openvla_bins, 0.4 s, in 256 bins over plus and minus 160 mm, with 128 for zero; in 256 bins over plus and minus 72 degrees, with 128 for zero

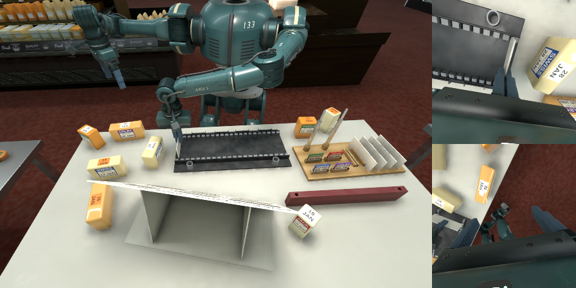R -390 -248 742, 3 69 73, -70 -50 51, 110. L -142 -18 736, 2 69 72, -100 5 -1, 2. Base. Camera 595, -2 -69 -73

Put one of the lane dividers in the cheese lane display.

128 128 128 128 128 128 255 129 140 140 128 128 128 0 128 128 128
